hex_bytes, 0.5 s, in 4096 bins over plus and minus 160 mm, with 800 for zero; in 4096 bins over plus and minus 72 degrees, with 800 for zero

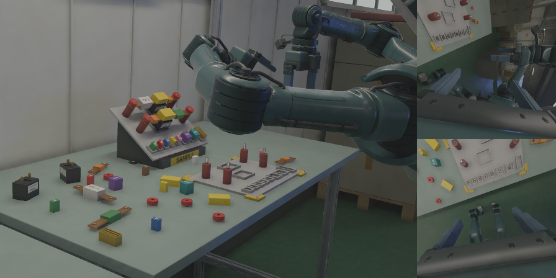R 254 198 1347, 0 100 0, 63 0 78, 110. L 124 164 1187, 64 41 65, 47 -88 9, 110. Base. Camera 480, 2 24 97, 100 -7 0

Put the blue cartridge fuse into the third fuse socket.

8008008008008008000007BA5A0788B10627987000800800800
